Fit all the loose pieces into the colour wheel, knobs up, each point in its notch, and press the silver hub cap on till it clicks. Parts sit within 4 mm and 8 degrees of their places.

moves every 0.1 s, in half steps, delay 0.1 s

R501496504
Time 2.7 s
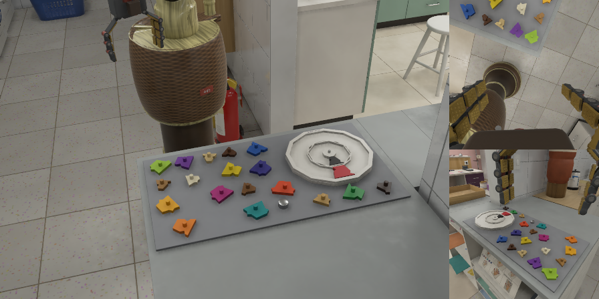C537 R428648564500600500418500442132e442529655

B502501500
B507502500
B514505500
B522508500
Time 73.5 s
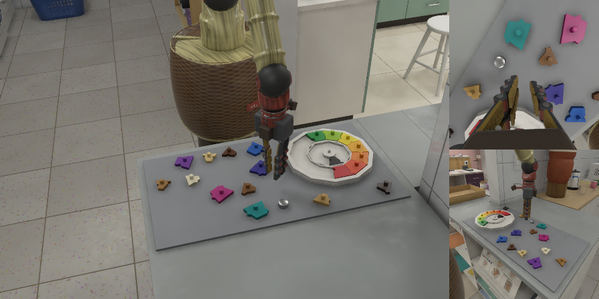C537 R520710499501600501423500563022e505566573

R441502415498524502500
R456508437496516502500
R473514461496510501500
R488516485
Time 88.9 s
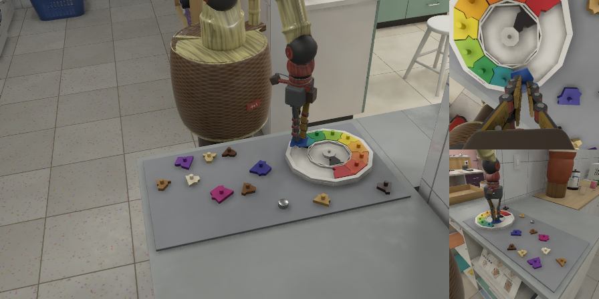C537 R543711543500600501447500415010e517554594

R498514500498500500500
R498504500
R498500502
hold
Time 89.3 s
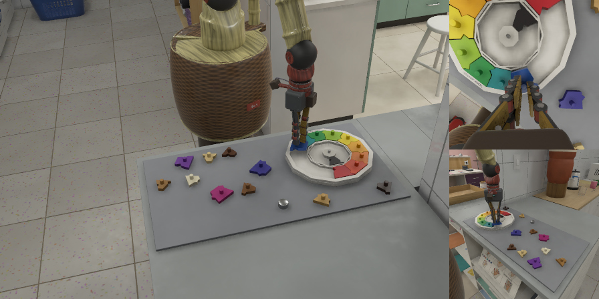C537 R543714542500600500447500415010e518557592

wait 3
R498496500
R496496501
hold
R498498500
hold
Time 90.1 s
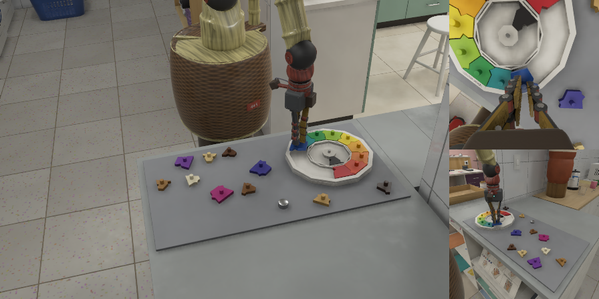C537 R543715542500600500447500415010e518557592

hold
hold
R498498502500498500500
R498502500
R498504500
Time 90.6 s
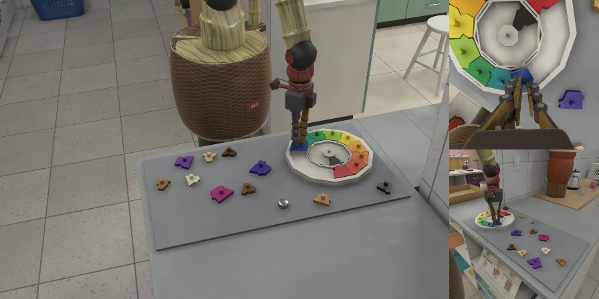C537 R543715542500600500447500415010e518557592

R498506500
R498506502
R498506502
R498506502
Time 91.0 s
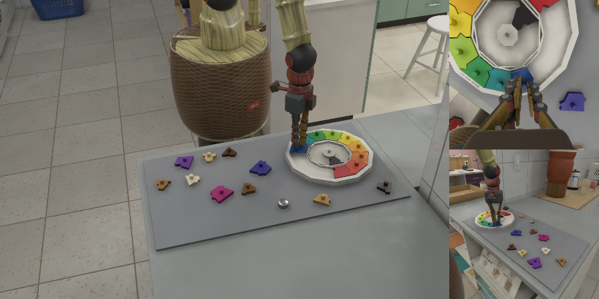C537 R543717542500600500447500415010e519558591

R498506500
R498506502
R498504502
R498502502
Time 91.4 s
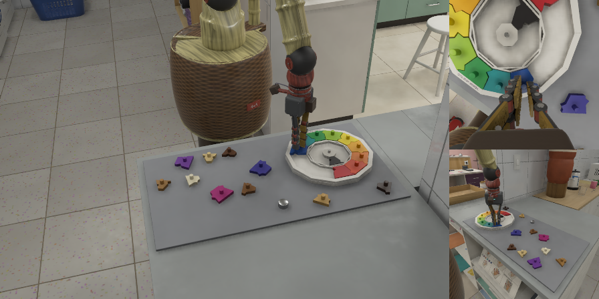C537 R543719542500600500447500415010e519559590

hold
hold
R498498500500500498514
R498498500500500498512
hold
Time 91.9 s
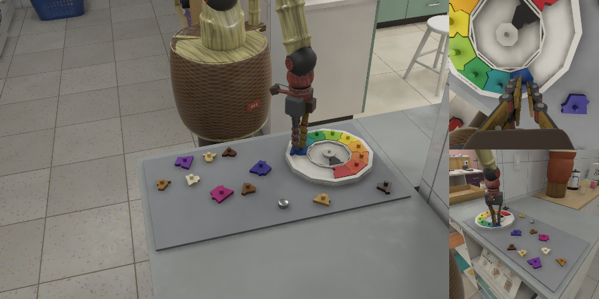C537 R543719542500600500447500415010e519560589

hold
hold
hold
hold
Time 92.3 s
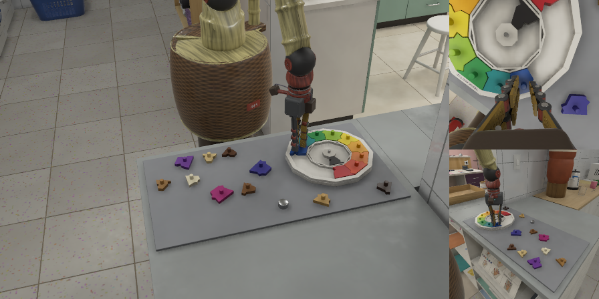C537 R543719542500600500447500415022e519560589

hold
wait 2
R498490502
R498480500
R494466499
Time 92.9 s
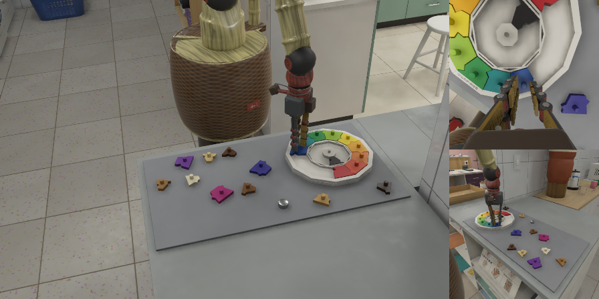C537 R543718542500600500447500415022e519559590

R487456496
R468462486
R448476474502502500500
R425490461
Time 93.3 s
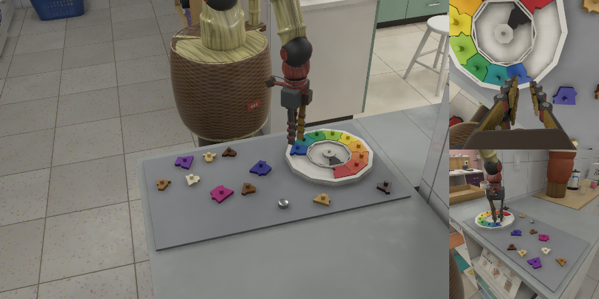C537 R539711540501600499447500415022e515555593

R411496453500504502500
R409500453
R416500458
R438508470500502500500
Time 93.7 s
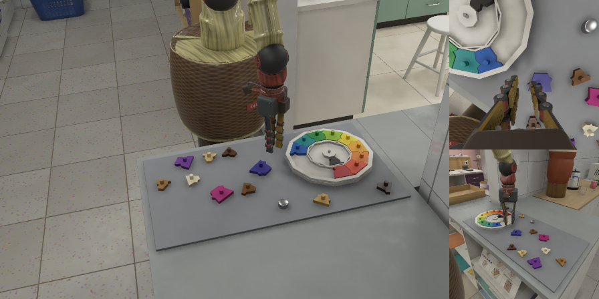C537 R521711530501600500445501416022e506555588

R460514483
R481518492498502502500
R494518499
R501512504
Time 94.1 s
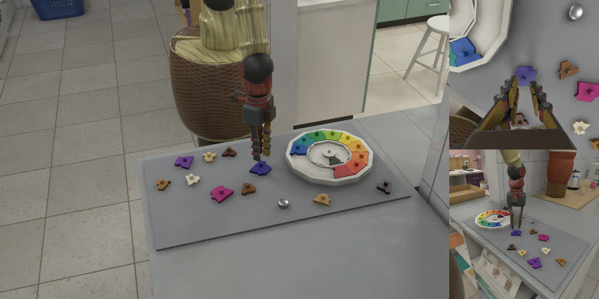C537 R513714526501600501444501417022e501558584

R500504502
R500498502
hold
hold
hold
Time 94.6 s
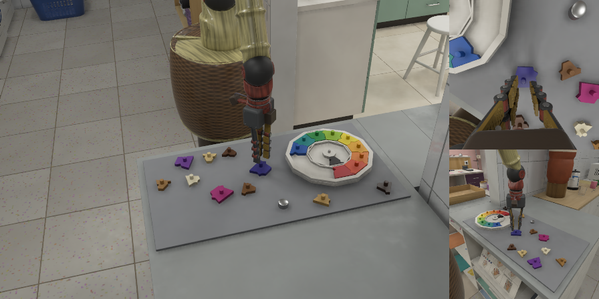C537 R513716526500600500444500417022e502559583

hold
hold
R502496504
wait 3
R500502502
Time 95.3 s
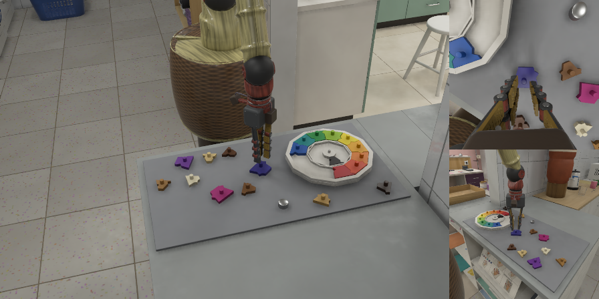C537 R514716527500600500444500417022e502559583

R500510502
R500520502
R500524502500500500485
R499520504
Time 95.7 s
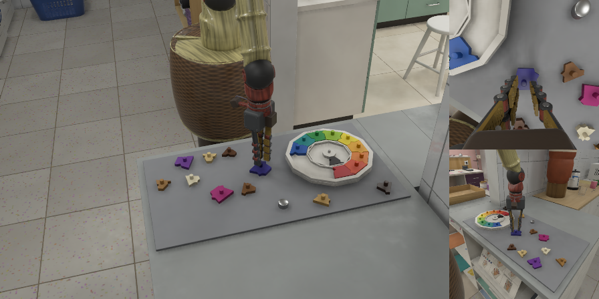C537 R514719526500600500444500417022e502561581

R499512504
hold
hold
R500498502
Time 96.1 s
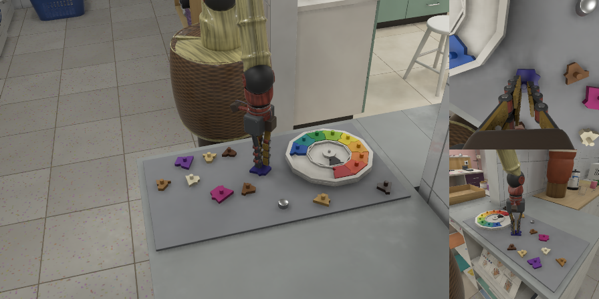C537 R514722527500600500444500417011e503563579

R500498502
R500496502500500500496
hold
hold
R500486502
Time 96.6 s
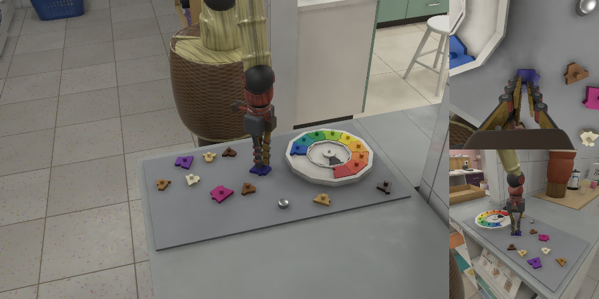C537 R514722527500600500444500417010e503563579

R500472502500498500500
R506448503500494500500
R515430504500488500500
R537438507500468500500
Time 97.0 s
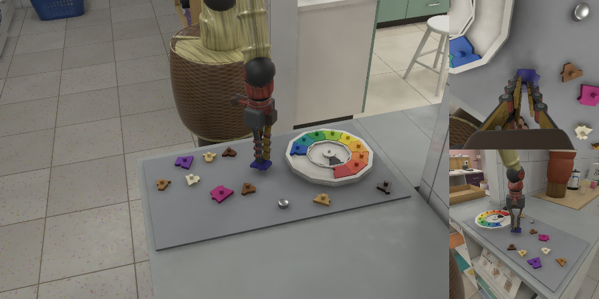C537 R515715527500600500447500415010e502560582

R560462513500448500500
R585484516500428500500
R597494514500418500500
R591500515500422500500
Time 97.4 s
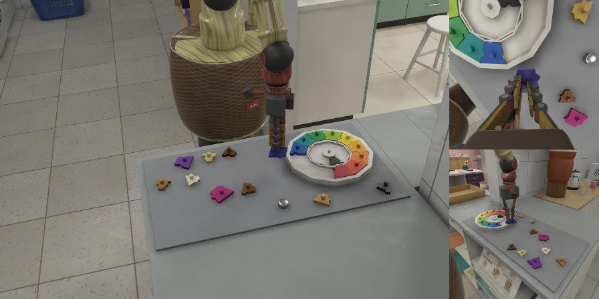C537 R529708529500600500487500401010e508555588

R572502513500436498500
R546508510500460498500
R521516507500480498500
R504522503500492498500
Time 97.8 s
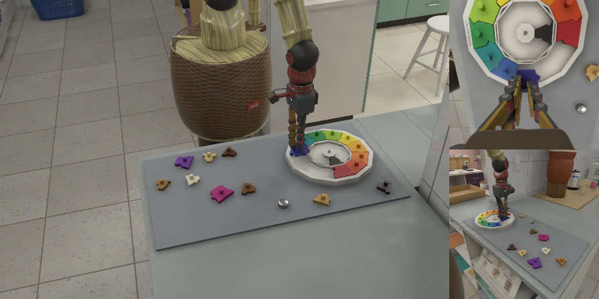C537 R542710531499600500526500404010e516557589

R500522500
R498514500
R498506500
R498500502
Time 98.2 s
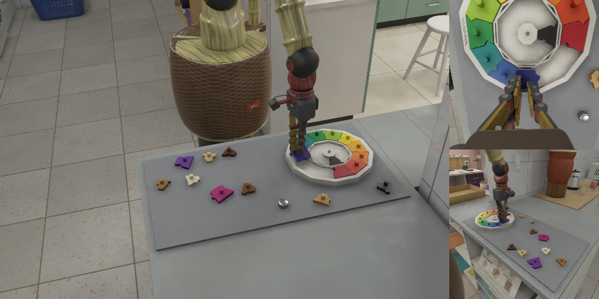C537 R543714531500600500528500404010e517560586

hold
hold
hold
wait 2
R498498500
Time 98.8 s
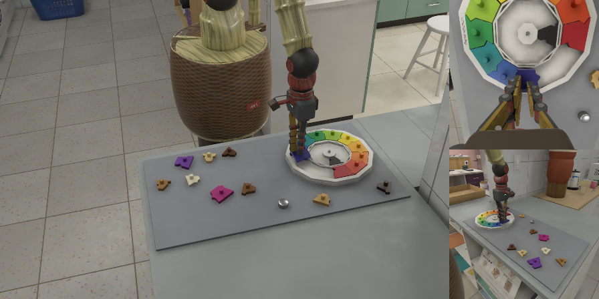C537 R543715531500600500528500404010e517560586

hold
R496496501
hold
hold
R500498502
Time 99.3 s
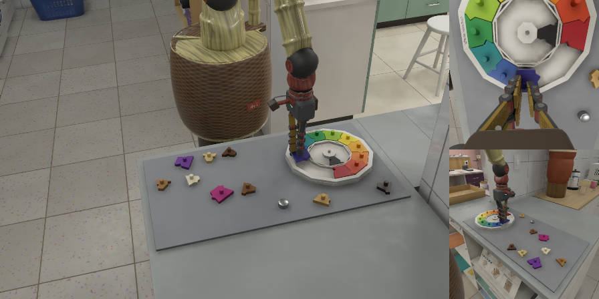C537 R542715531500600500528500404010e517560586

R500500502
R500502502
R498504502
R498504502
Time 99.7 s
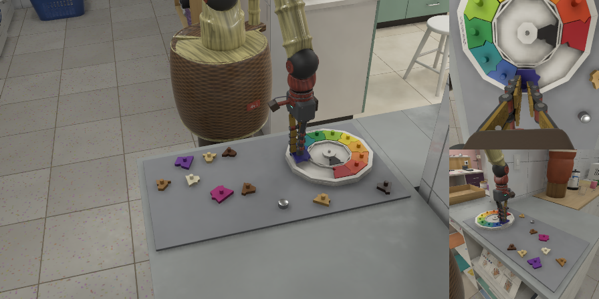C537 R542715531500600500528500404010e518561586

R498504502
R498506500
R498506502
R498506502
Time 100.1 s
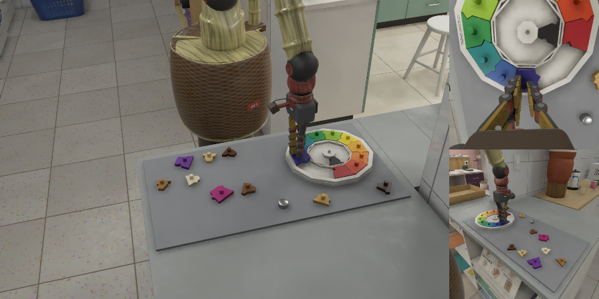C537 R542717531500600500528500404010e518562585

R498506502
R498506500
hold
R498498502
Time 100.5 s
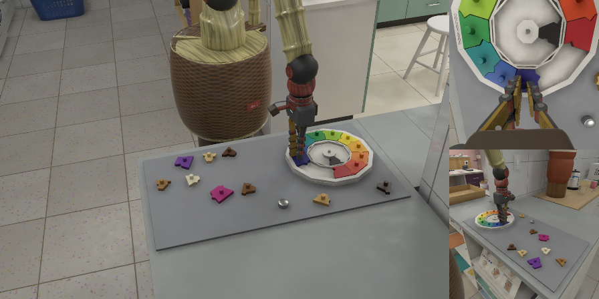C537 R542719531500600500528500404010e518563584

hold
hold
R498496502500500500514
R498496500500500500512
hold
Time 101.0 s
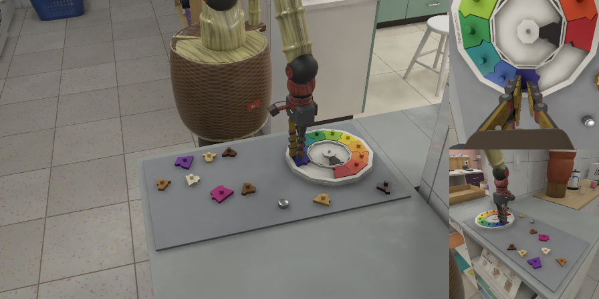C537 R542719531500600500528500404010e518563584

hold
hold
R500498502
hold
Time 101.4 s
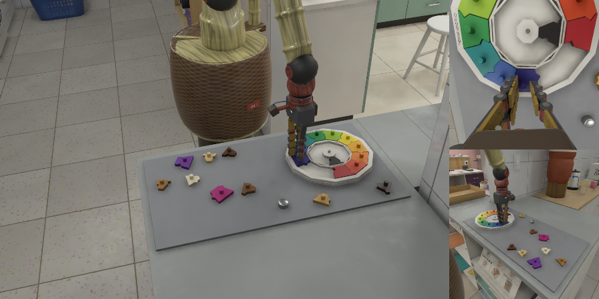C537 R542719531500600500528500404022e518563584

hold
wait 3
R498490502
R496480502
R492466501
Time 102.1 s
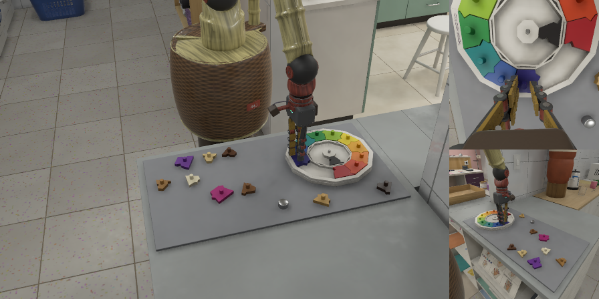C537 R542719531500600500528500404022e518563584

R482456502500498500500
R458462503
R428476507500498500500
R396488509500496500500
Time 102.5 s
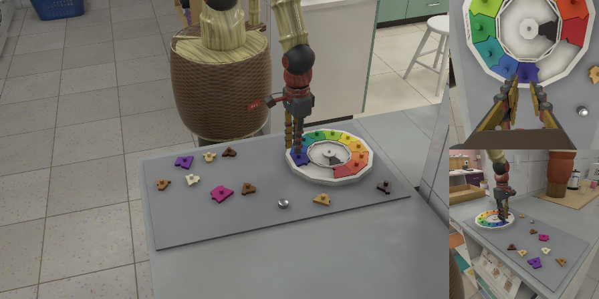C537 R538711531500600500529500404022e514557588

R374494508500494500500
R360498512502494500500
R358498512500494502500
R358498512500494502500
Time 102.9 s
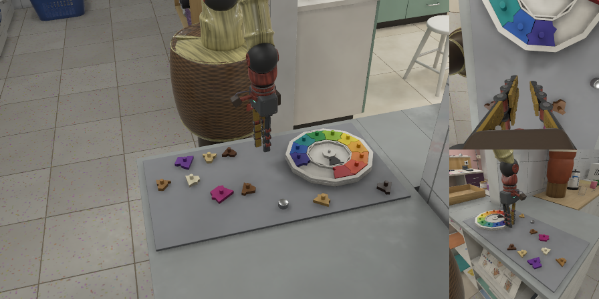C537 R513710533501600500533500406022e501554589

R358498512500494502500
R358498512501494504500
R360498512
R369498513501496504500
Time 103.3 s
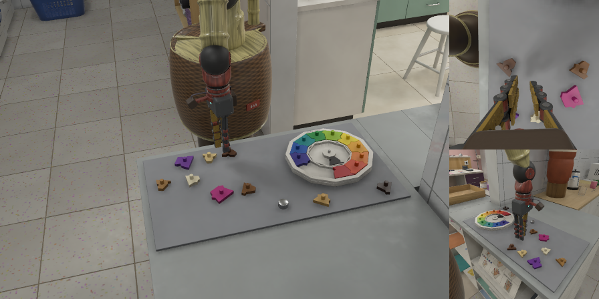C537 R483711535502600500537500407022e485553590

R384500511500494502500
R414508509
R446516507501498504500
R474518503
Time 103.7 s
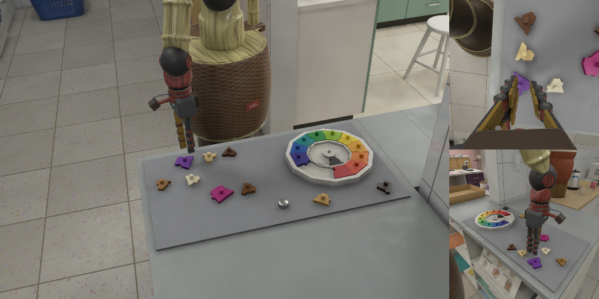C537 R459712537502600500540500408022e472554591

R492516501
R498512502
R501506504
hold
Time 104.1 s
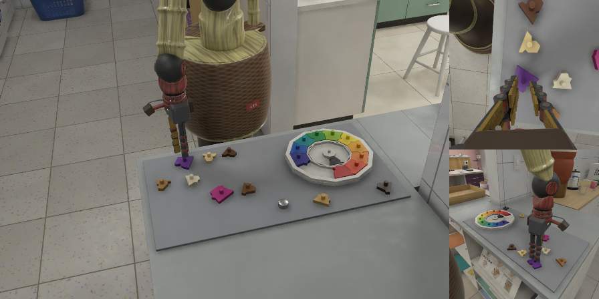C537 R456716537501600501540501408022e470557588

hold
R500496502
hold
hold
hold
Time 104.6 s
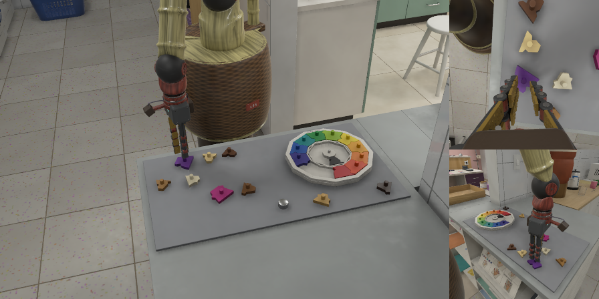C537 R456716537500600501540501408022e470557588

R501496504
hold
R502496504
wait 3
R501502504
R501510504498500500500
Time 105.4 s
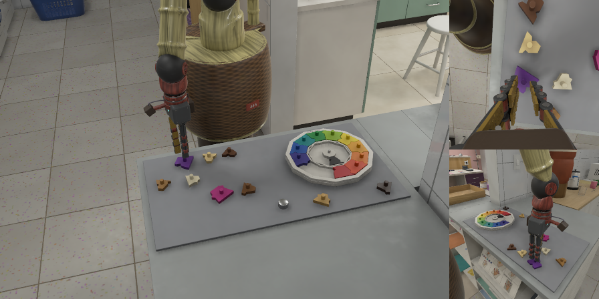C537 R456716537500600501540501408022e471557588

R501520504
R500524502500500500484
R500520502
R500512502
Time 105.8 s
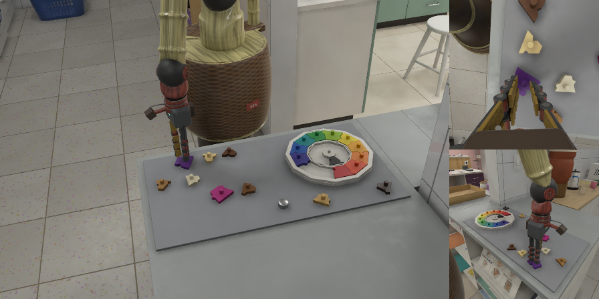C537 R456720537500600500540500408022e470560586

hold
hold
R500496502
hold
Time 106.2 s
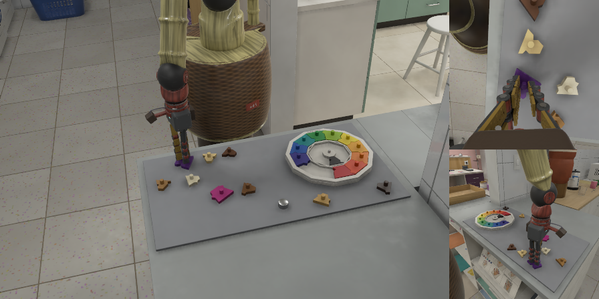C537 R456722537500600501540500408011e470561585

hold
hold
R500486502498500500496
R500472502
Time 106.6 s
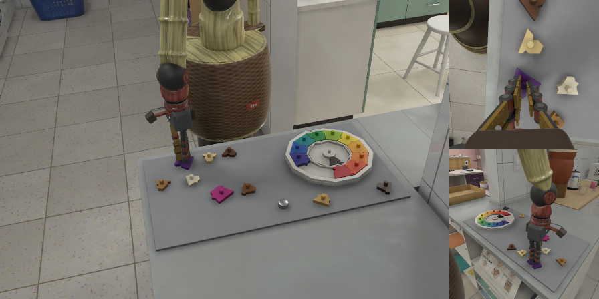C537 R456722537500600500540500408010e470561584

R504446501500504500500
R514430502502508500500
R538440497500522500500
R562462492500540500500
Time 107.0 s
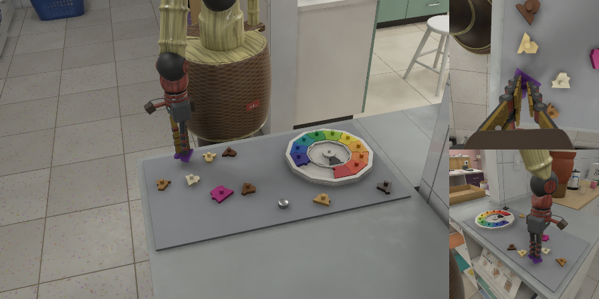C537 R457713537500600500537500407009e472555590

R589482485502558500500
R606492481502570498500
R616498479500578498500
R621498481498580498500
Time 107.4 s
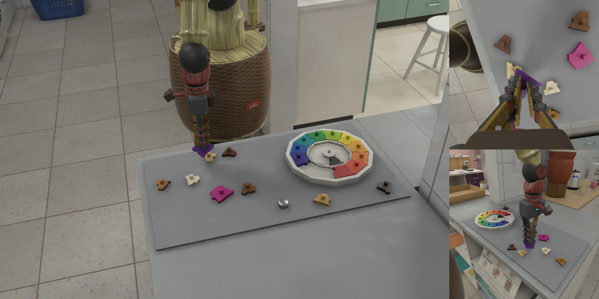C537 R474708534499600501499501400009e482552591

R621496481498580496500
R621496481499580496500
R621498481499582496500
R622498479500582498500
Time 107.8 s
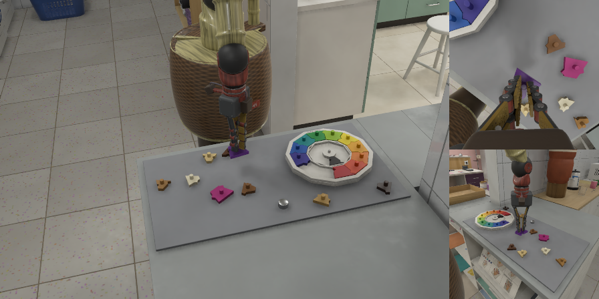C537 R500708529499600500443499418009e495553589

R623498481500580498500
R621496481499580496500
R619496481498580496500
R612496480500576498500
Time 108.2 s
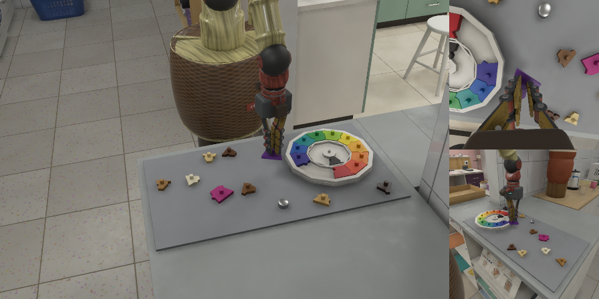C537 R526708524499600500407499464009e508557586

R597500484500564498500
R575504489499550496500
R543510493498532496500
R518516498500516498500
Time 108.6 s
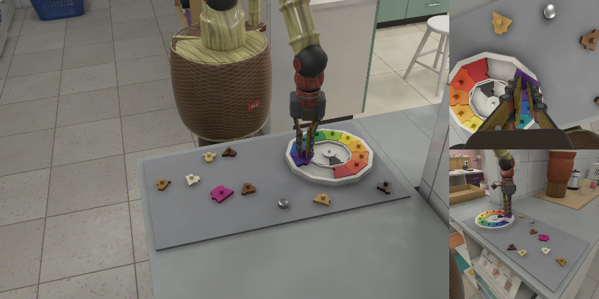C537 R547709520499600500401499511009e518561584

R504522501500506498500
R500520500
R500514500
R498506500
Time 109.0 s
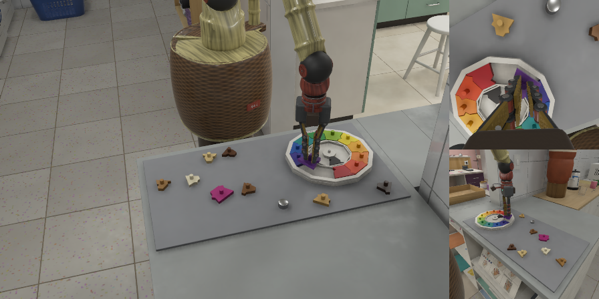C537 R549713519500600500402500518009e520564581

R498500502
hold
hold
hold
